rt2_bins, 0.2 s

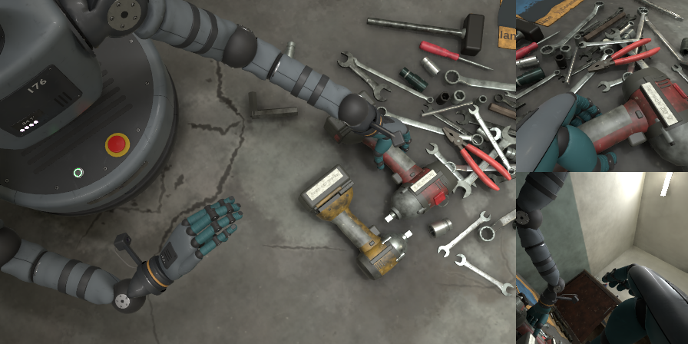R 408 124 228, 22 90 -37, -26 42 87, 96, tips 16 -12 123, 22 106 124, 4 106 125, -12 107 121, -28 101 104. L 496 508 34, 52 -23 -82, -4 -97 25, 44, tips 13 -19 124, 18 -84 125, 3 -73 126, -13 -69 122, -28 -71 110. Camera 512 129 1114, -16 11 -98, 60 80 -1

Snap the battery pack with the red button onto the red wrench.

0 128 128 128 128 128 128 0 128 128 128 128 128 128 128 128 128 128 128 128 128 128 128 128 128 128 128 128 128 132 128 130 128 128 126 128 128 126 128 128 126 128 128 126 128
